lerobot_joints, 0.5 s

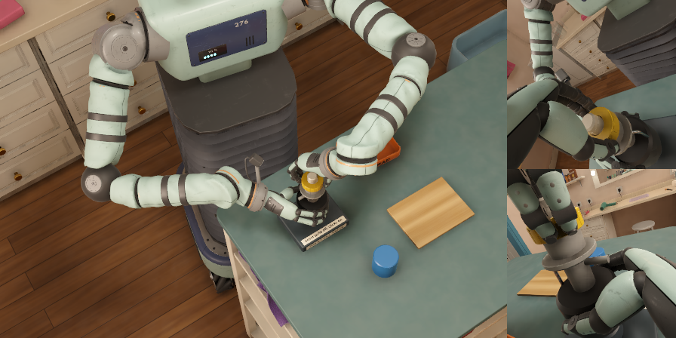R joints 47 37 -51 108 -147 34 -101, 474 57 95, -15 89 -42, 99 17 0, 63, tips 13 2 104, 17 77 105, 4 78 105. L joints 93 42 -69 77 163 -107 -47, 475 52 187, 0 0 -100, 71 70 0, 42, tips 17 -11 105, 17 -66 106, 3 -64 106. Torso joints 242. Camera 1239 -251 1565, -51 12 -85, 34 94 -7
{"right_j1.pos": 47.2, "right_j2.pos": 37.3, "right_j3.pos": -51.5, "right_j4.pos": 108.4, "right_j5.pos": -147.2, "right_j6.pos": 34.0, "right_j7.pos": -100.8, "right_grip.pos": 78, "right_thumb_x.pos": 13.1, "right_thumb_y.pos": 2.2, "right_thumb_z.pos": 104.4, "right_index_x.pos": 17.4, "right_index_y.pos": 76.5, "right_index_z.pos": 105.3, "right_middle_x.pos": 4.5, "right_middle_y.pos": 78.3, "right_middle_z.pos": 105.0, "left_j1.pos": 92.9, "left_j2.pos": 42.3, "left_j3.pos": -68.9, "left_j4.pos": 76.6, "left_j5.pos": 163.1, "left_j6.pos": -107.3, "left_j7.pos": -46.7, "left_grip.pos": 52, "left_thumb_x.pos": 16.9, "left_thumb_y.pos": -10.6, "left_thumb_z.pos": 104.7, "left_index_x.pos": 17.4, "left_index_y.pos": -66.1, "left_index_z.pos": 105.9, "left_middle_x.pos": 2.8, "left_middle_y.pos": -64.4, "left_middle_z.pos": 105.9, "t1.pos": 242.2}

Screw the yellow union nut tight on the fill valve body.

{"right_j1.pos": 47.9, "right_j2.pos": 37.4, "right_j3.pos": -51.9, "right_j4.pos": 108.1, "right_j5.pos": -146.2, "right_j6.pos": 33.8, "right_j7.pos": -101.1, "right_grip.pos": 59, "right_thumb_x.pos": 18.5, "right_thumb_y.pos": 54.1, "right_thumb_z.pos": 88.4, "right_index_x.pos": 16.9, "right_index_y.pos": 41.5, "right_index_z.pos": 99.2, "right_middle_x.pos": 5.5, "right_middle_y.pos": 58.1, "right_middle_z.pos": 101.8, "left_j1.pos": 90.9, "left_j2.pos": 51.8, "left_j3.pos": -68.8, "left_j4.pos": 91.2, "left_j5.pos": 146.1, "left_j6.pos": -81.9, "left_j7.pos": -29.1, "left_grip.pos": 70, "left_thumb_x.pos": 14.5, "left_thumb_y.pos": -4.6, "left_thumb_z.pos": 104.6, "left_index_x.pos": 17.5, "left_index_y.pos": -73.0, "left_index_z.pos": 105.8, "left_middle_x.pos": 3.8, "left_middle_y.pos": -74.4, "left_middle_z.pos": 104.9, "t1.pos": 241.9}
